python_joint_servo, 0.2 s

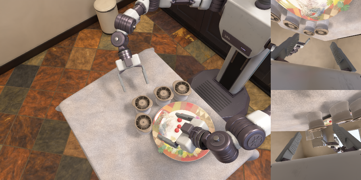R joints 100 37 -94 67 -43 41 68, 686 -111 951, 23 81 -54, -96 28 1, 104. L joints 118 30 -130 54 -17 64 87, 704 158 1016, 19 -74 -64, 97 24 0, 104. Torso joints 553. Camera 898 319 1771, -21 -44 -87, -81 58 -9
right.servo_j([1.744, 0.654, -1.646, 1.172, -0.749, 0.707, 1.192])
right.gripper.move(0.104)
left.servo_j([2.065, 0.516, -2.272, 0.946, -0.293, 1.120, 1.519])
left.gripper.move(0.104)
torso.move(0.553)

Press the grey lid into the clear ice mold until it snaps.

right.servo_j([1.779, 0.673, -1.654, 1.165, -0.781, 0.742, 1.183])
left.servo_j([2.064, 0.514, -2.272, 0.944, -0.292, 1.121, 1.519])
